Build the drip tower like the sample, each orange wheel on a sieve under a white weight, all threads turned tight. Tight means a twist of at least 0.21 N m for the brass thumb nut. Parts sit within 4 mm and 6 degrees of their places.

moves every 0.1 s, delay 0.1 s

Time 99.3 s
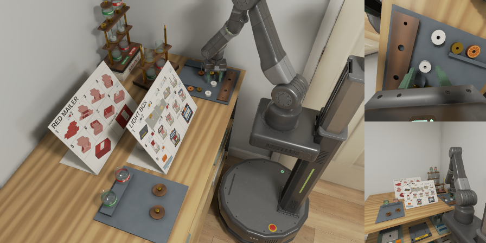C549 R543779565500600500400500495050e563638528

R501505499
R501511498
R501513498
R500511499
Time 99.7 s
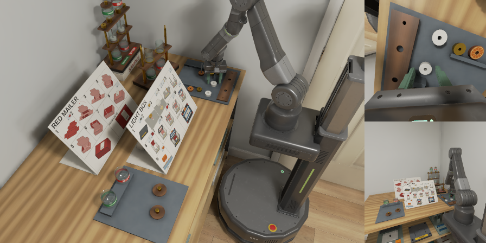C549 R543782564500600500400500495050e561639529

R500507499
hold
hold
R501499500500500501460
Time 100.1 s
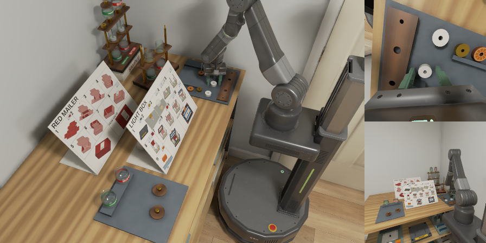C549 R543785564500600500400500495050e559641531

R501499500500500501460
R501499499500500500460
hold
hold
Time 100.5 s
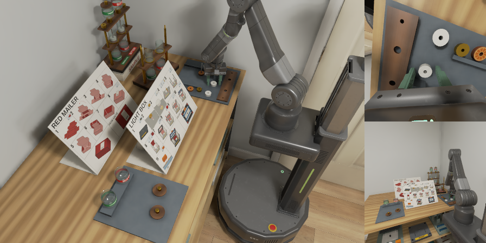C549 R543785564500600500400500495040e559641531

R501500500501500500470
hold
R500499499500500500500
hold
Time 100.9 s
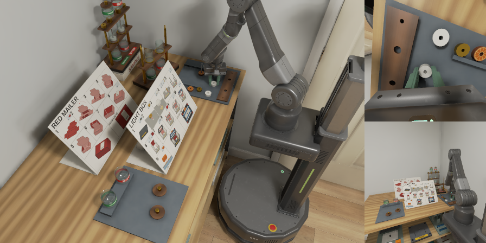C549 R543785564500600500400500495030e559641531

hold
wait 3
R501493499
R501485500
R500474501
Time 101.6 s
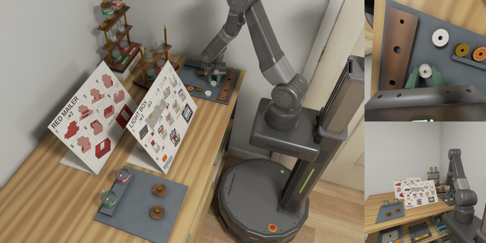C549 R543784564500600500400500495030e560641530

R498465504
R492459513
R485459523
R479467533
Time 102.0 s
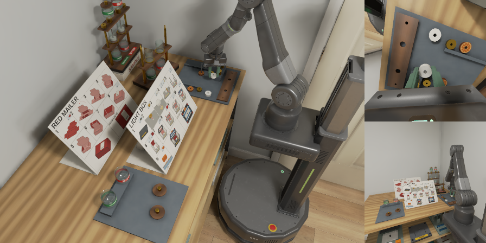C549 R541769567500600500400500495030e568633524

R475477539
R476488538
R480496531
R487503519
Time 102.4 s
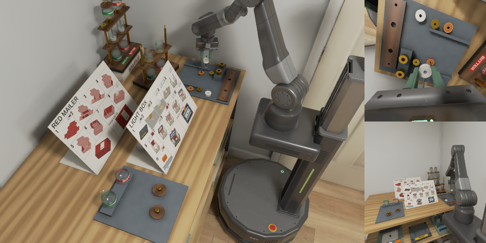C549 R531759583500600500400500495030e568635528

R494507509
R499505503500500501500
hold
hold
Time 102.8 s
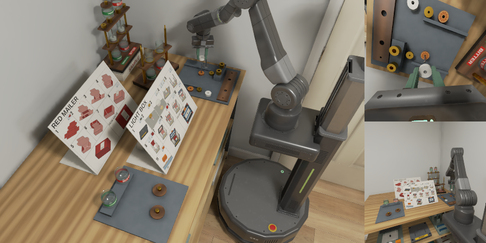C549 R527761589500600499400500495030e564639533

R500499499
R500500499
R500501497
R501501495
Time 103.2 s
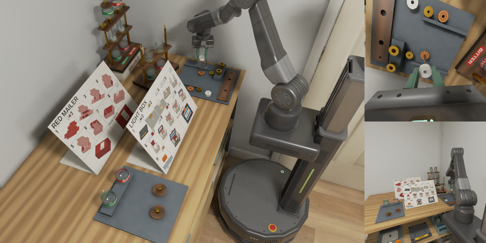C549 R527761589500600499400500495030e564639533

R501502494
R501502494
R501502494
R501502494
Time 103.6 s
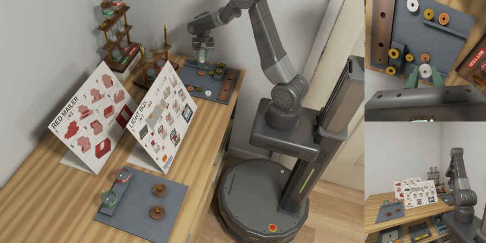C549 R527762587500600499400500495030e564639532

R501502494
R501502495
R501502497
R500503499
